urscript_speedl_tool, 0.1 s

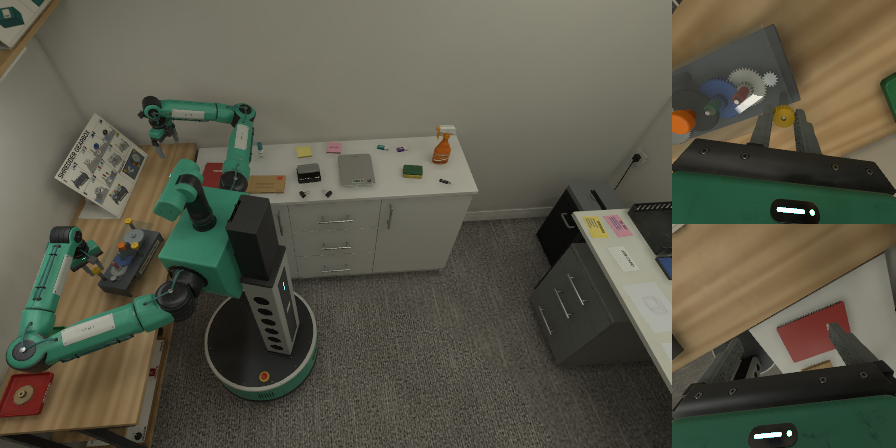R -750 1192 1362, -1 100 0, 28 0 96, 110. L -896 1268 771, -1 100 0, -68 0 -73, 26. Base. Camera 1406, 0 79 61, 100 0 0

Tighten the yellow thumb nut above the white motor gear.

speedl(in_tool([0.000, 0.000, 0.000, 0.00, 0.00, 0.00]), a=5) # right
rq_move(0) # right
speedl(in_tool([0.002, 0.000, -0.004, 0.01, -0.03, 0.05]), a=5) # left
rq_move(255) # left
set_base([0.000, 0.000, 0.00])
